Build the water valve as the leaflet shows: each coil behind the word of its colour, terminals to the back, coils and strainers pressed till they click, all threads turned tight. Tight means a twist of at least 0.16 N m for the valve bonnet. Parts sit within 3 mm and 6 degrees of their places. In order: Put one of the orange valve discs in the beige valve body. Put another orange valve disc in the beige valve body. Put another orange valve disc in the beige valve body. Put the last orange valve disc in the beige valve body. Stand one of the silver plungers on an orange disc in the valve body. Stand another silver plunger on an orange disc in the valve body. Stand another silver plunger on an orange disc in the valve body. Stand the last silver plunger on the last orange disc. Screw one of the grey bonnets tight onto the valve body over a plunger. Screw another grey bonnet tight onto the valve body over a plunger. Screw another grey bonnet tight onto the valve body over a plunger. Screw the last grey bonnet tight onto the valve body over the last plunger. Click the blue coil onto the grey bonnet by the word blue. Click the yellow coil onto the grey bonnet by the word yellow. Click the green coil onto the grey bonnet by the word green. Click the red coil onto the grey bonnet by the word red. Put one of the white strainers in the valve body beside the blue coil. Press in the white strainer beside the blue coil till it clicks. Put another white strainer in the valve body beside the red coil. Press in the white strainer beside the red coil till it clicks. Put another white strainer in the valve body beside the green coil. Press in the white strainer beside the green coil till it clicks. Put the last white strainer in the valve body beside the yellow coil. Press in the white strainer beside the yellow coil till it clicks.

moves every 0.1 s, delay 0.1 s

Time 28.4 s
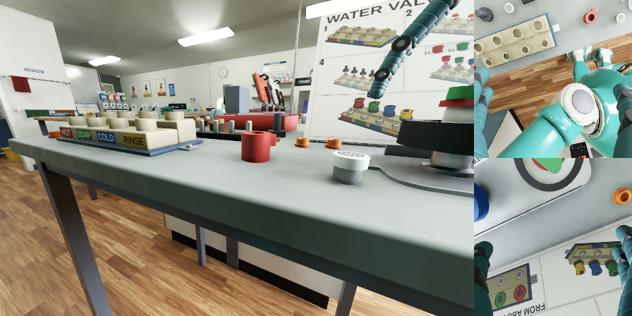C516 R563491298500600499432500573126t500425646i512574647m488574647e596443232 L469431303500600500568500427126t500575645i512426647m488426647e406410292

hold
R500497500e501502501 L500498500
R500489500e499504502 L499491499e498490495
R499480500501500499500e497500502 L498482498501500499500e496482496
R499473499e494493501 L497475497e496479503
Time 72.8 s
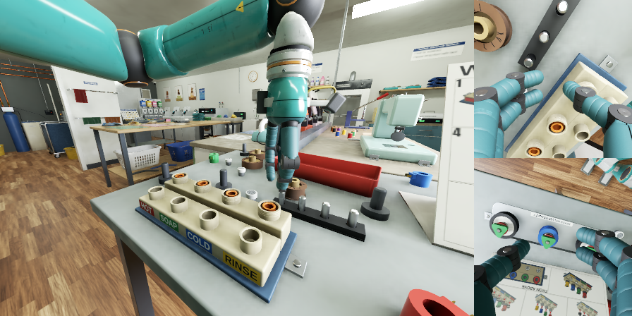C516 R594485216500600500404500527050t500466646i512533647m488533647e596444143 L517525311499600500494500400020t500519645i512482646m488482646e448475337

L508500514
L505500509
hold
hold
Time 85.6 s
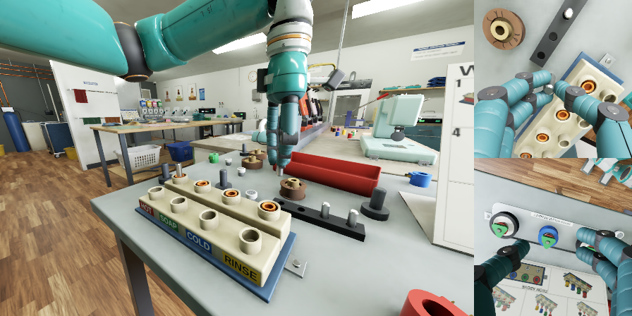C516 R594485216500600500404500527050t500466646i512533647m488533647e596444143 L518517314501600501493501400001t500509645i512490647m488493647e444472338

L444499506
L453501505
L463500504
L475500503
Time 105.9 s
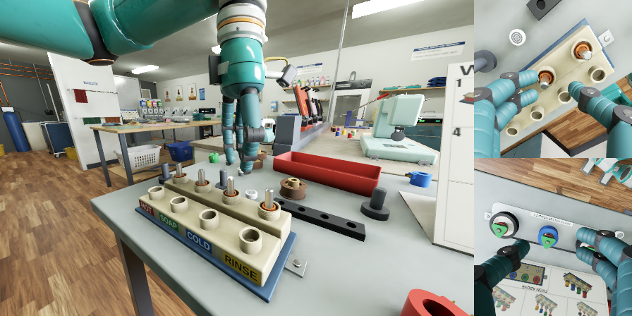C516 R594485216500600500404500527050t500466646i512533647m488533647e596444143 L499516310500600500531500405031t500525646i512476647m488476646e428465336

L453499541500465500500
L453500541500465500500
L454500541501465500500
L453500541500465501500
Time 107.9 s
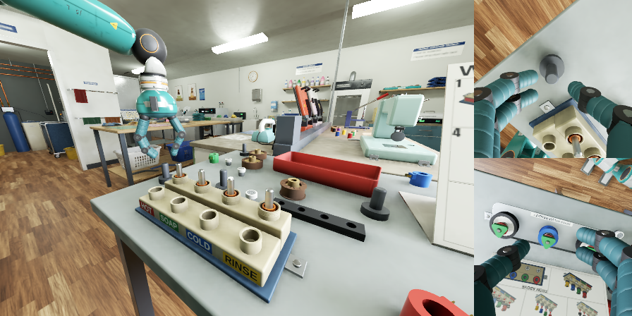C516 R594485216500600500404500527050t500466646i512533647m488533647e596444143 L451525352500600500596500528031t500525646i512476647m488476646e392444311

L501519499
L500515500t500496500i500504500m500504500
L500511500t500497499i500502499m500502499
L500507500t500497500i500503500m500503500
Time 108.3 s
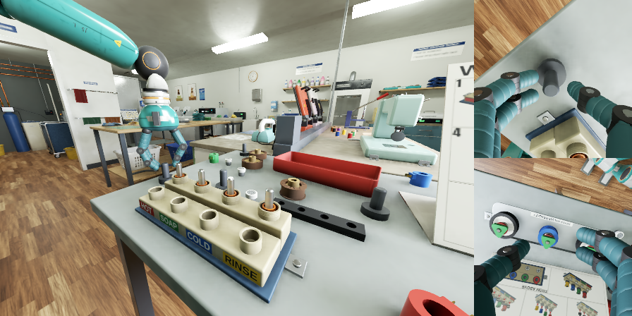C516 R594485216500600500404500527050t500466646i512533647m488533647e596444143 L451533352500600500596500528028t500523646i512478647m488478646e393446314

L500503500t500497500i500502500
Lt500497499i500502500m500502500
Lt500499500i500501500m500501500
Lt500501500
Lt500497500i500503500m500503500
Lt500496500i500504500m500504500
Li500504500m500504500
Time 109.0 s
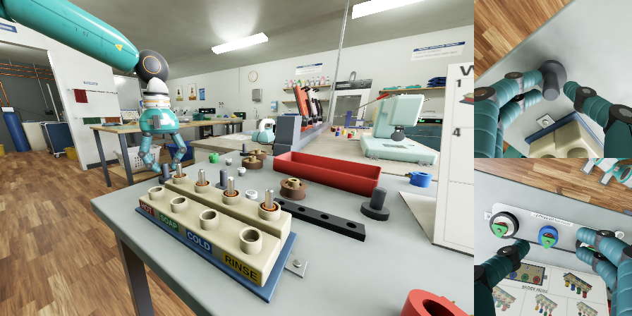C516 R594485216500600500404500527050t500466646i512533647m488533647e596444143 L451534352500600500596500528020t500519645i512481646m488481646e393446314

Lt500496500i500504500m500504500
Lt500496500i500504500m500504500
Lt500496500i500504500m500504500
Lt500496500i500504500m500504500
Lt500501500i500505500m500499500
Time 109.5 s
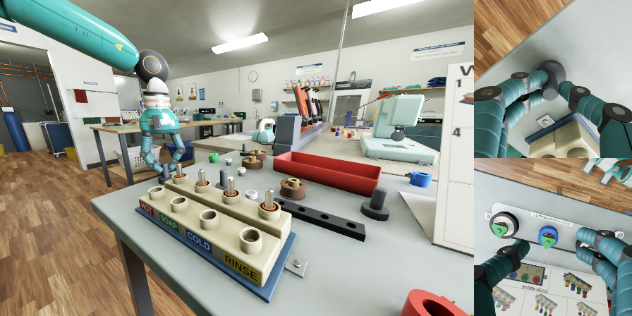C516 R594485216500600500404500527050t500466646i512533647m488533647e596444143 L451534352500600500596500528011t500514645i512486646m488486647e393446314

Lt500498499i500502499m500502499
Lt500494497i500503498m500505498
L500500500t500492497
L500496500
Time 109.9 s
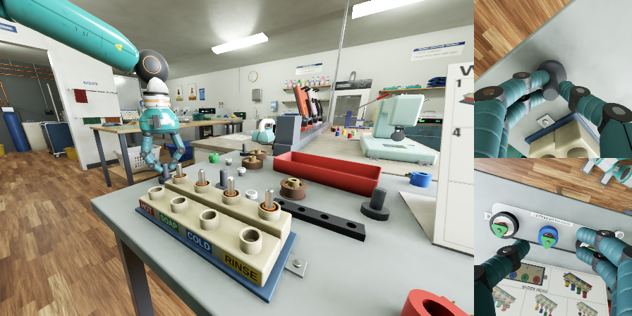C516 R594485216500600500404500527050t500466646i512533647m488533647e596444143 L451534352500600500596500528009t500514645i512488646m488486646e393446314

L500490500500498500500i500504499
L500482500500488500500
L500475499500475500500m500505498
L503466497500463500500
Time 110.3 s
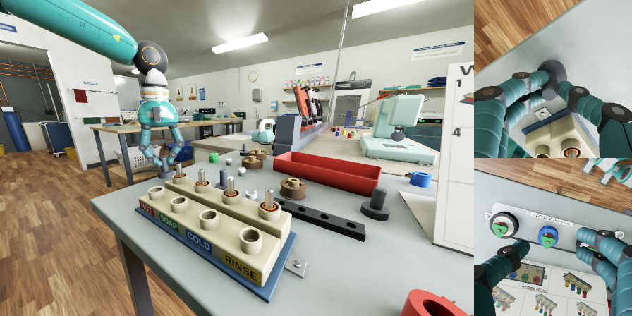C516 R594485216500600500404500527050t500466646i512533647m488533647e596444143 L451528352500600500592500540008t500512645i512488646m488486646e393445313

L506461493499455500500
L513463484499452500500t500493498i500505498m500506498e496497495
L520468476499451500500t500492497i500506498m500507498e499501500
L524480470499452500500
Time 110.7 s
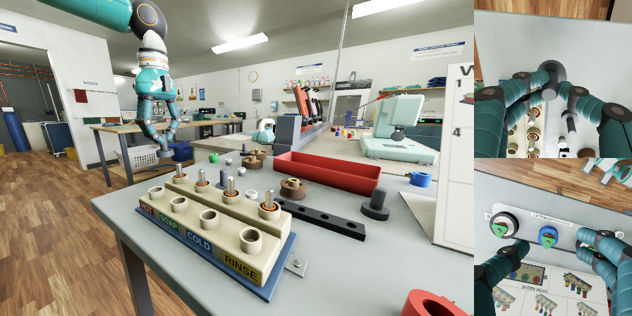C516 R594485216500600500404500527050t500466646i512533647m488533647e596444143 L455512346500600500547500588008t500512645i512488646m488486646e391442310

L525491468499453500500i500507497m500508497
L523497471499452500500
L520499476499452500500
L514500483500458500500
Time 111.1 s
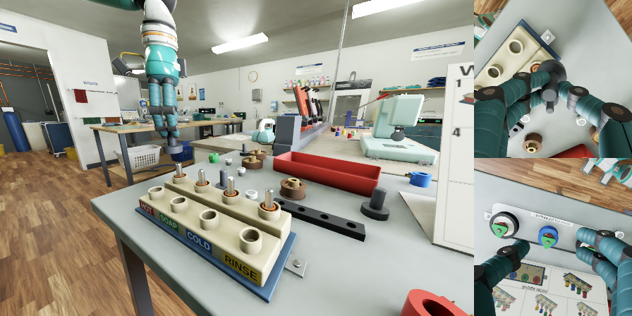C516 R594485216500600500404500527050t500466646i512533647m488533647e596444143 L465508334500600500477500597007t500512645i512488646m488487646e393444313

L509501489500467499500
L504500495499481499500
L501500498499493500500
L500500500
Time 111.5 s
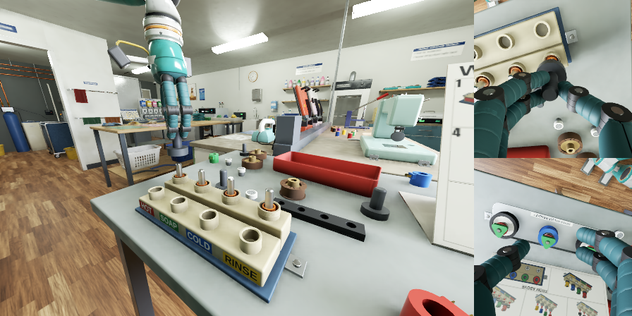C516 R594485216500600500404500527050t500466646i512533647m488533647e596444143 L469508330500600500441500581007t500512645i512488646m488487646e395446315

hold
L500501500
L499504500
L499508500
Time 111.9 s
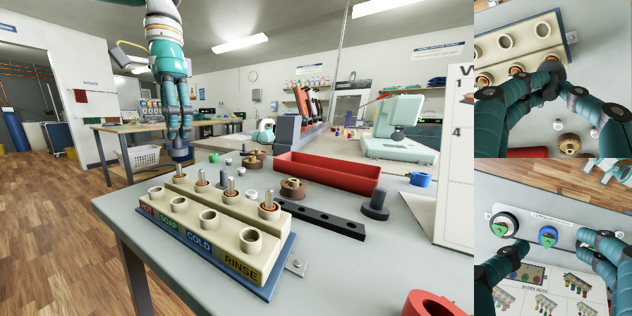C516 R594485216500600500404500527050t500466646i512533647m488533647e596444143 L469509329500600500441500581007t500512645i512488646m488487646e395446315

L499510500
L500510500
L500508500
L500506500
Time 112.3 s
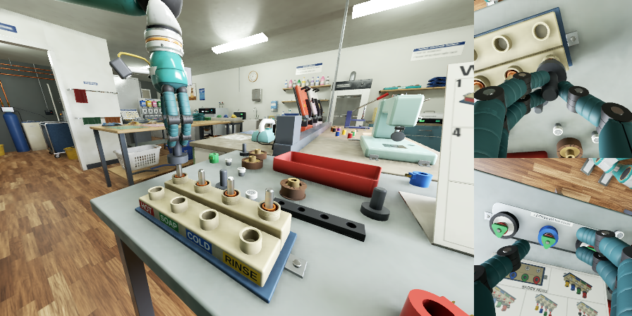C516 R594485216500600500404500527050t500466646i512533647m488533647e596444143 L468513329500600500441500581007t500512645i512488646m488487646e395446316

L500505500
L500505500500498500500
L499506500500486500500
L499507500500472500500
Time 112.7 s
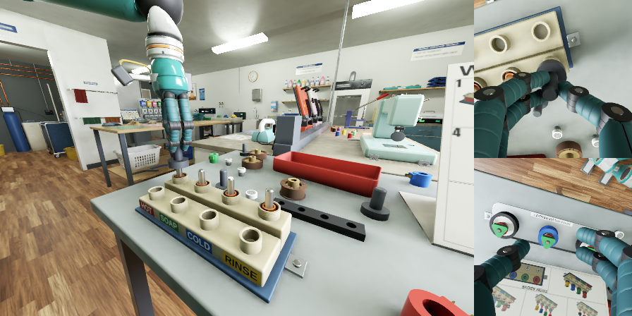C516 R594485216500600500404500527050t500466646i512533647m488533647e596444143 L468515329500600500438500578007t500512645i512488646m488487646e395447316

L500508500500466500500
L500508499500465500500
L499508499500464500500
L499507499500465500500
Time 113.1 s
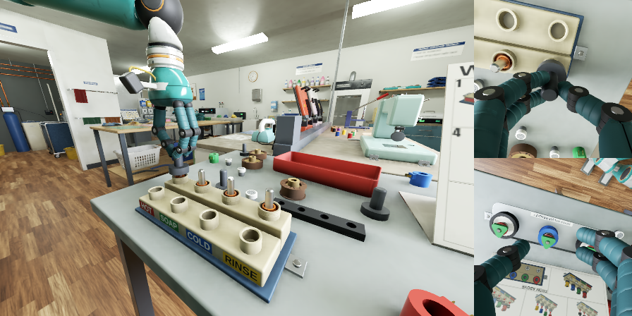C516 R594485216500600500404500527050t500466646i512533647m488533647e596444143 L468518329500600500411500545007t500512645i512488646m488487646e395447316

L500505499500477500500
L500504500t500491496i500505498
hold
L500501501500500500500
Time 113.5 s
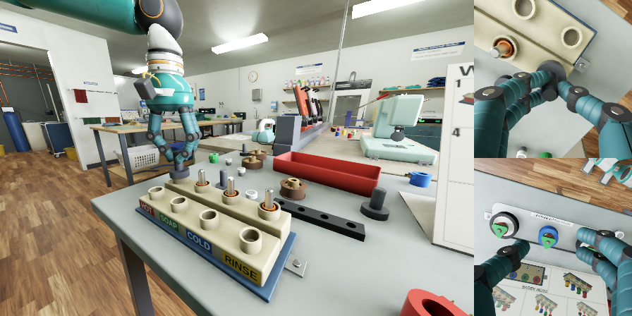C516 R594485216500600500404500527050t500466646i512533647m488533647e596444143 L468520329500600500401500512007t500512645i512488646m488487646e396447317

hold
hold
L500501502500516500500t500490496i500507498m500509497
L500501502500532500500t500488495i500508497m500511496
L500501502500544500500i500509497
